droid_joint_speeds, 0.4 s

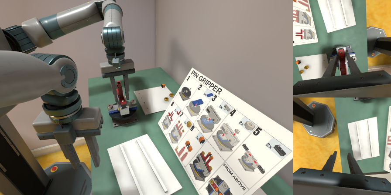R joints 120 44 -121 126 -78 70 158, 486 -218 148, 0 0 -100, 99 10 0, 44. L joints 108 30 -109 115 101 -75 11, 530 109 140, 0 0 -100, -94 -35 0, 38. Torso joints 673. Base. Camera 666 -472 519, -4 84 -55, 100 2 -3

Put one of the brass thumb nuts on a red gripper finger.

[0.00, 0.00, 0.00, 0.00, 0.00, 0.00, 0.00, 0.65, 0.18, 0.02, 0.13, -0.06, 0.24, -0.17, -0.08, 0.70, 0.001, 0.000, 0.000, 0.000]
